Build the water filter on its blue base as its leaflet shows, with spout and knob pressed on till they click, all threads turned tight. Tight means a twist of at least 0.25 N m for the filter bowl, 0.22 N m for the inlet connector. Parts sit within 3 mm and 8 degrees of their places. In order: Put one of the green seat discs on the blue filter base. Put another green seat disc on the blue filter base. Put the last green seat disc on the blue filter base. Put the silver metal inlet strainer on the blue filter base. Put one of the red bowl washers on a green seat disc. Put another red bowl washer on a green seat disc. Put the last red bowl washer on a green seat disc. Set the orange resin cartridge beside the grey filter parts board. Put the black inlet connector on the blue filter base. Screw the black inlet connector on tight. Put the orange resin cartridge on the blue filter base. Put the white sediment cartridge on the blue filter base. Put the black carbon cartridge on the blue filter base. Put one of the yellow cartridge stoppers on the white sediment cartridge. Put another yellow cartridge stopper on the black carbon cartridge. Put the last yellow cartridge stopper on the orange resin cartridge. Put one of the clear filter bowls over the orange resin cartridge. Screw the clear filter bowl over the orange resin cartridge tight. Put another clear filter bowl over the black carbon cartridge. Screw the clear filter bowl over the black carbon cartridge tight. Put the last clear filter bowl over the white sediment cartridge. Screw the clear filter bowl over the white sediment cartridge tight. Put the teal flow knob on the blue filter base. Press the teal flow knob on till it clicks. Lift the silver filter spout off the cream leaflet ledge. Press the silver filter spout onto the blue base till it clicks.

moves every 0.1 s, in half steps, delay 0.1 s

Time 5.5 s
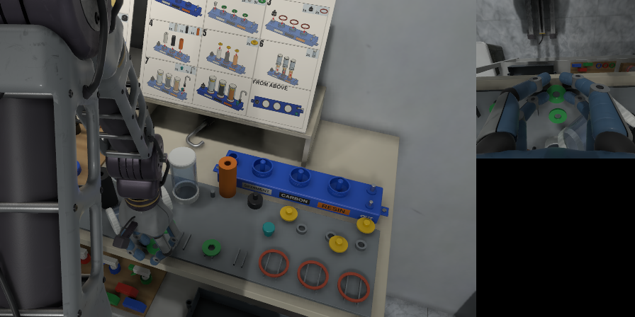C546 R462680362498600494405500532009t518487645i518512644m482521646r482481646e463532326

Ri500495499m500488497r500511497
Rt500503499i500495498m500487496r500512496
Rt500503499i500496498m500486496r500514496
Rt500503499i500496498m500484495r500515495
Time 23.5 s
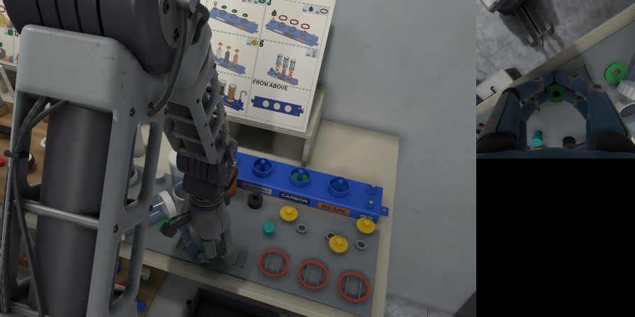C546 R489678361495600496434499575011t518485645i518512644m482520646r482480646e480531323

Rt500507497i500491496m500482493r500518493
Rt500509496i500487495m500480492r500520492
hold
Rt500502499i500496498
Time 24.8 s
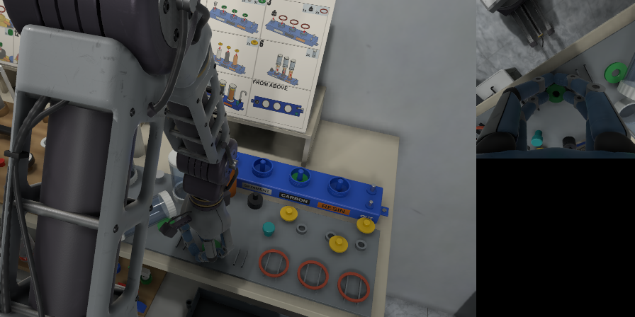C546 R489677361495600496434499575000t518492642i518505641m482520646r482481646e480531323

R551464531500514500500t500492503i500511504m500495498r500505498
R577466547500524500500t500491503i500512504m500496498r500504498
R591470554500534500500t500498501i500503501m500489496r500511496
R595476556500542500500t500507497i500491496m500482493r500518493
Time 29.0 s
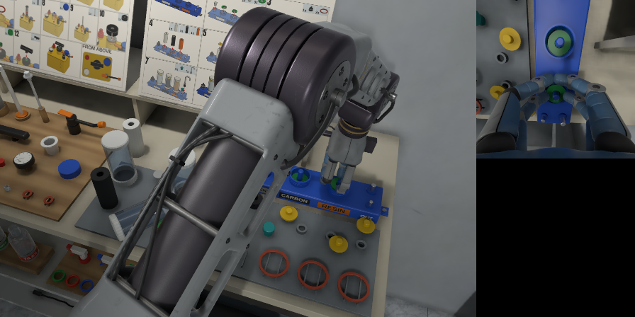C546 R557669400493600502523500597000t518490643i518506641m482520646r482480646e514557334

Rt500497501i500504502m500491497r500509497
Rt500506498i500492497m500483494r500517494
Rt500509496i500487494m500480492r500520492
Rt500507497
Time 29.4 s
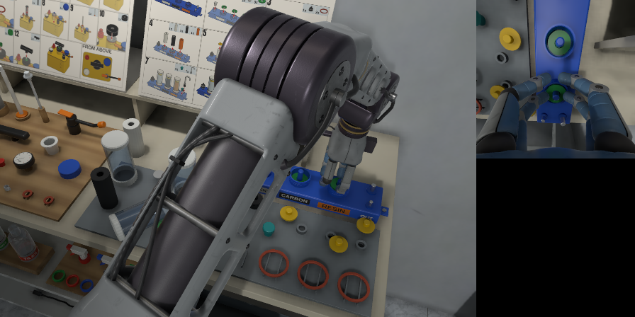C546 R557669400493600502523500597004t518488644i518509643m482520646r482481646e514557334

Rt500503499i500496498
Rt500500501i500501501m500483494r500517494
Rt500493503i500510504m500494498r500506498
Rt500491503i500512505m500496499r500504499
Rm500497499r500503499
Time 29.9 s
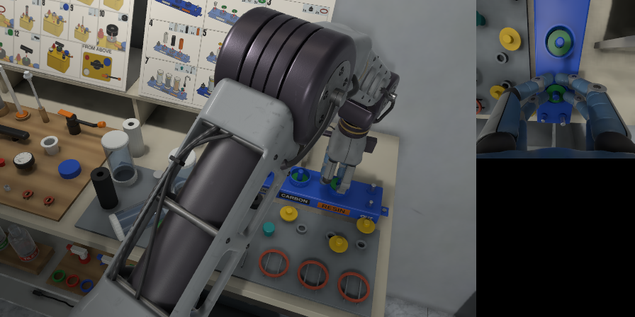C546 R557669400493600502523500597005t518488644i518509643m482520646r482480646e514557334

Rt500492501i500510502m500501499r500499499
Rt500490501i500512501m500506500r500493500
Rt500489501i500512501m500509500r500491500
Rm500508501r500492501
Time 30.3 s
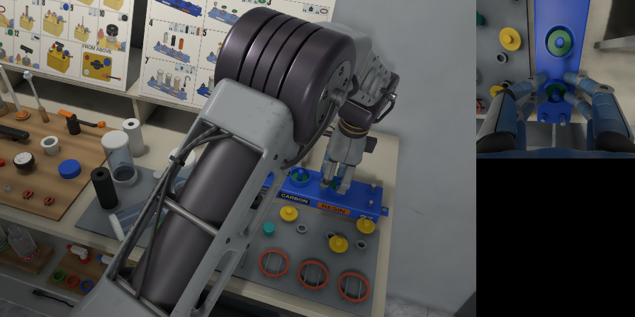C546 R557669400493600502523499597030t518476646i518523646m482523646r482478646e514557334

R500500500r500493501
hold
Rr500499500
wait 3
R500498500
hold
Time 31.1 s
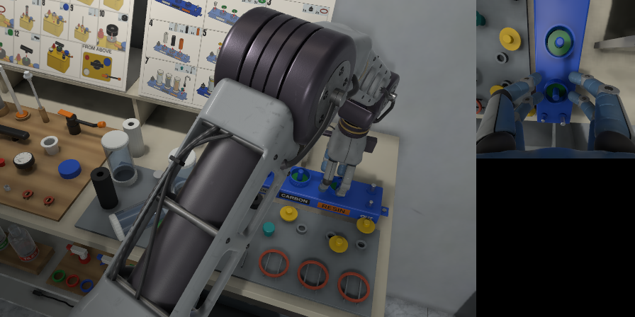C546 R557669400493600502523500597041t518471647i518529646m482529647r482471647e514557334

hold
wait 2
R498494499
R491478495500498500500
R473468486498490499500
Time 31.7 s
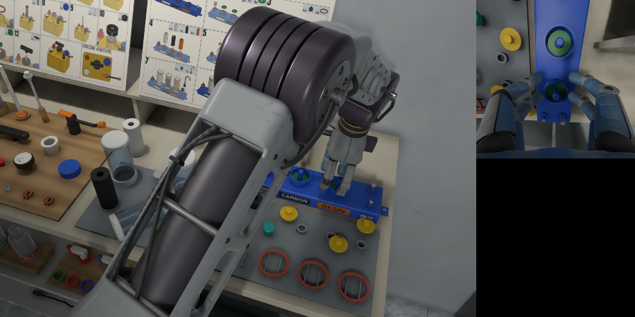C546 R557668400493600502523500597041t518471647i518529646m482529647r482471647e513555334

R446468474498474499500
R424478463497460501500
R416486458496448500500
R416494461496442500500
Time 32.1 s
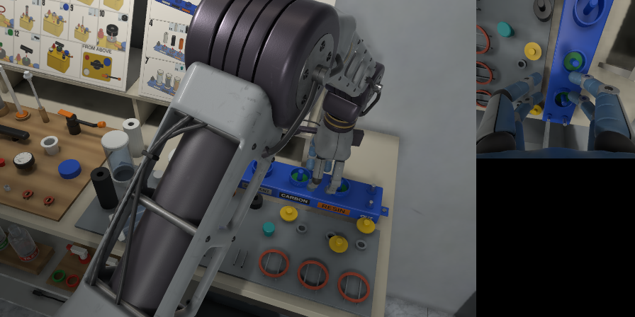C546 R546662395493600500505501600041t518471647i518529646m482529647r482471647e506547330

R418496462495438501500
R421500464495436501500
R422502466495434501500
R424504470493434503500
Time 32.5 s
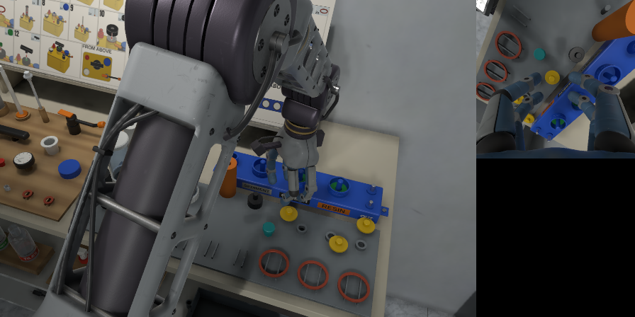C546 R526661386496600493454504589041t518471647i518529646m482529647r482471647e494538326

R422506474493434503500
R421510475493434503500
R422510478494434506500
R421514480494434506500
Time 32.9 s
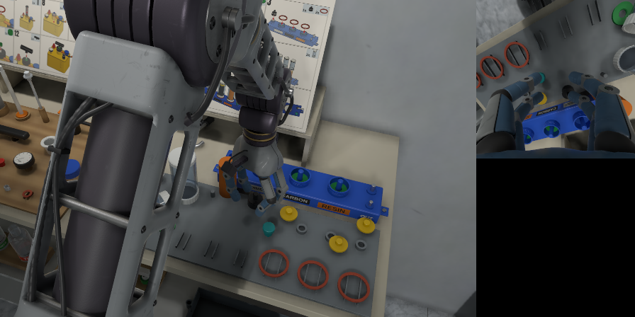C546 R511663381499599488420506559041t518471647i518529646m482529647r482471647e487535326

R418516480494436506500
R415520486492438505500
R413524489492440505500
R410526490494442506500
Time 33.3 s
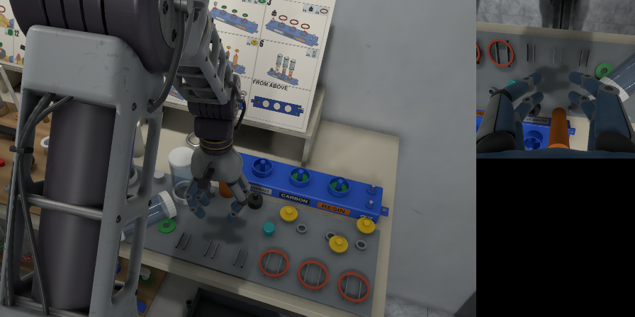C546 R490667377503598482400504508041t518471647i518529646m482529647r482471647e474534328

R409526491494450506500
R416526491495462504500
R439524493498478503500
R463518496499490502500
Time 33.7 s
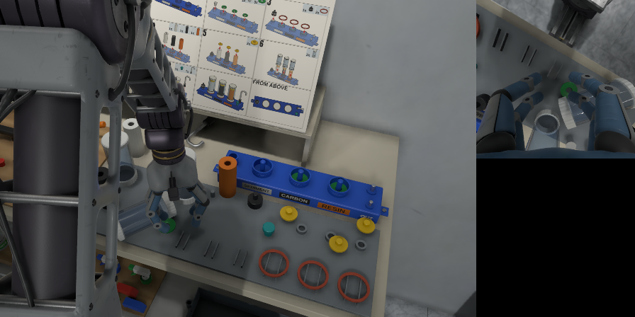C546 R472673375506598480403501474041t518471647i518529646m482529647r482471647e465536332

R484510500
R496502500
hold
hold
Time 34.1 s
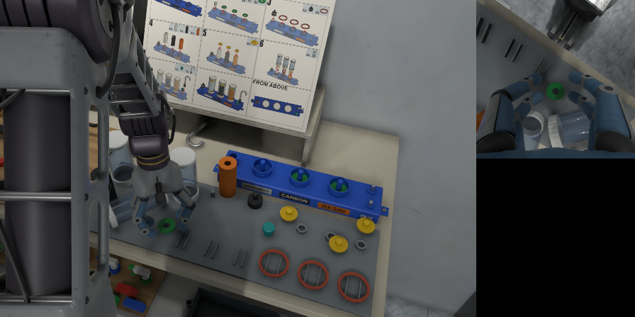C546 R469674375507598480404500471041t518471647i518529646m482529647r482471647e463537332

hold
hold
hold
hold
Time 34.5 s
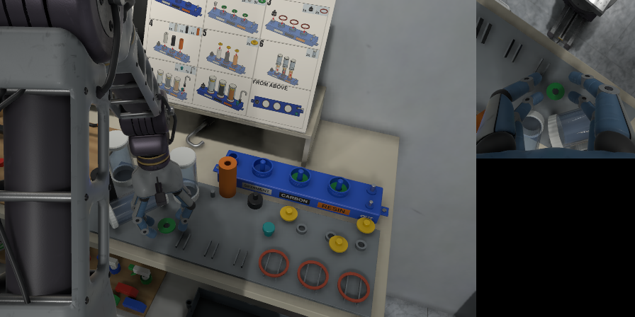C546 R469674375506598480404500472041t518471647i518529646m482529647r482471647e463537332

hold
hold
hold
hold
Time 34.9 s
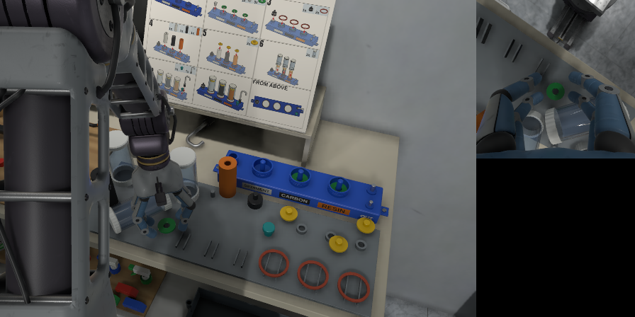C546 R469674375506598480404500472041t518471647i518529646m482529647r482471647e463537332

hold
hold
hold
hold
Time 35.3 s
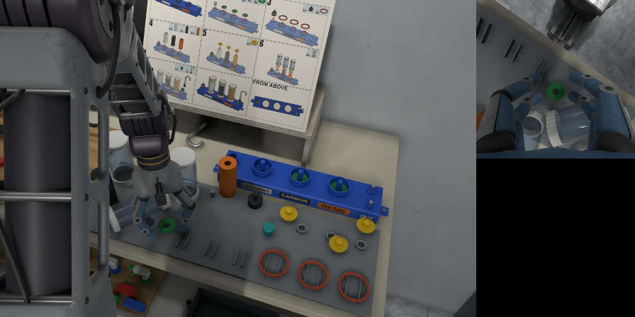C546 R469674375506598480404500472041t518471647i518529646m482529647r482471647e463537332

hold
hold
hold
R500508500501500503500
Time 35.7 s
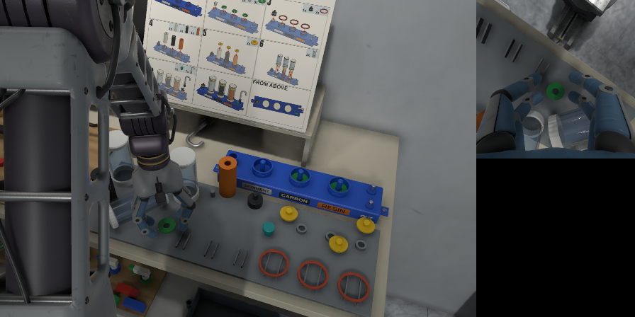C546 R469674375506598480404500472041t518471647i518529646m482529647r482471647e463537332

R502518501
R502524501
R500522500
R500512500
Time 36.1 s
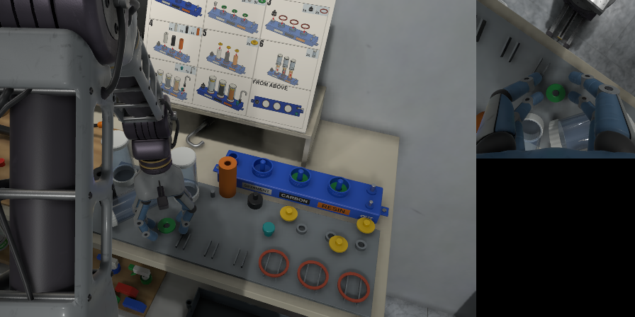C546 R469678375505598480404499472041t518471647i518529646m482529647r482471647e464538334

hold
hold
Rt500503500i500497500m500497500r500503500
Rt500507500i500493500m500493500r500507500
Rt500510500i500490500m500490500r500510500
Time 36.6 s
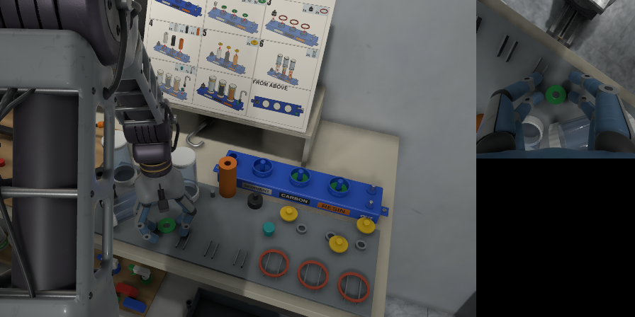C546 R469679375505598480404499472036t518474647i518526647m482527647r482472647e464539335

Rt500511500i500489500m500488500r500512500
Rt500505500i500495500m500495500r500510500
Rt500504500i500495500m500501500r500500499
Rt500504499i500494499m500492498r500508498
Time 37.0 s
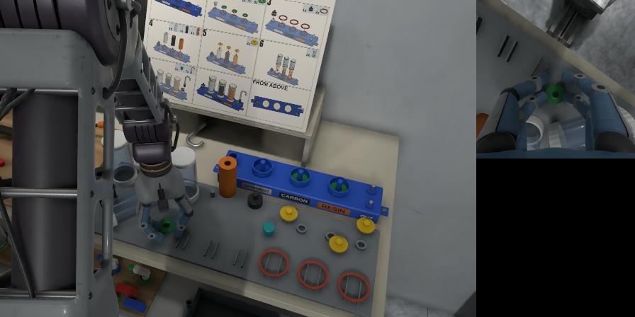C546 R469679375505598480404499472018t518483647i518517647m482520647r482478648e464539335

Rt500507497i500489496m500486495r500513495
Rt500507497i500489496m500485495r500515496
Rt500506498i500491496m500485495r500515495
Rt500504499i500494498m500484495r500517495
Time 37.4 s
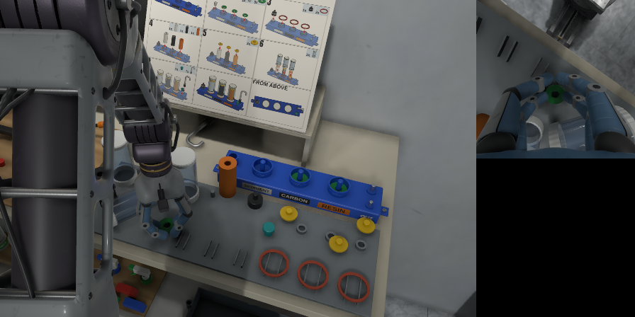C546 R469679375505598480404499472000t518491644i518506643m482518647r482479646e464539335

Rt500504499i500495498m500482494r500518494
Rt500504498i500495498m500481493r500519493
Rt500493503i500510504m500496500r500507500
Rr500508500
Rm500495500r500509500
R501494498m500494499r500509499
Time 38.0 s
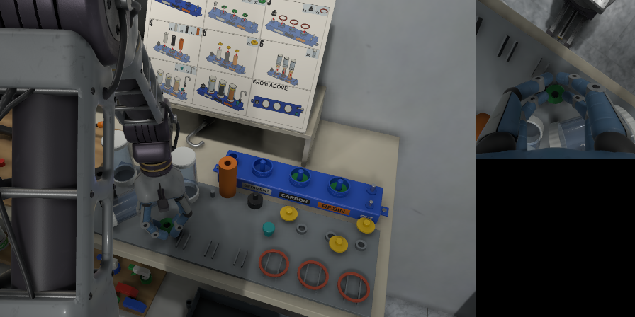C546 R469679375505598480404499472007t518487646i518511645m482518647r482480648e464539335

R504476500m500493498r500510498
R521450508m500492497r500510497
R543428517500498500500m500491497
R563418524500496500500r500510496
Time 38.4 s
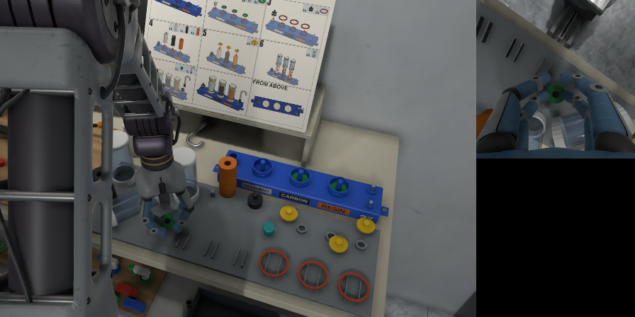C546 R472671376505598480404499471013t518485647i518515647m482519648r482482648e466534329

R574418529502494501500m500490496r500511496
R582426538500490500500m500489496r500512495
R587438549500490500500m500488495
R588458559500490500500m500487495r500513495
